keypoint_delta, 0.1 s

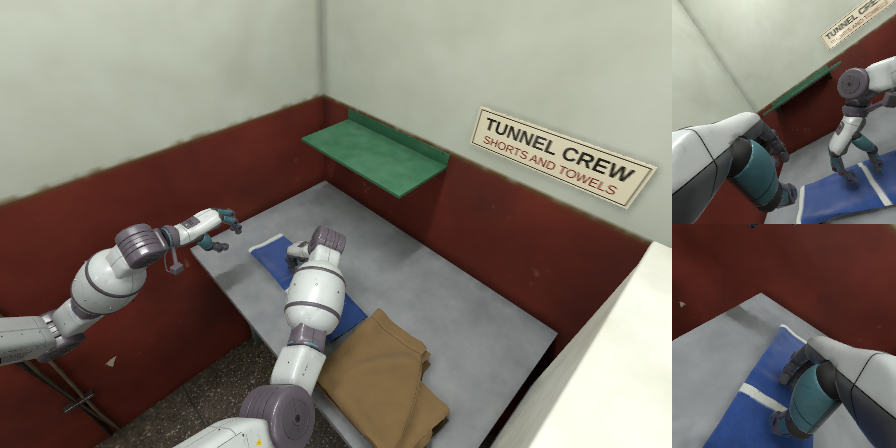R -112 908 759, 0 100 0, -64 0 77, 48, tips 21 23 153, 30 92 154, 6 92 154. L -310 712 733, 32 84 43, -51 54 -67, 38, tips 21 -29 154, 30 -87 155, 6 -87 154. Base. Camera 952, 0 67 74, 100 0 0

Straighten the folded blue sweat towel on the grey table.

R500512500497500503503500497t500500500i500500500m500500500 L500500500t500500500i500500500m500500500 B500500500
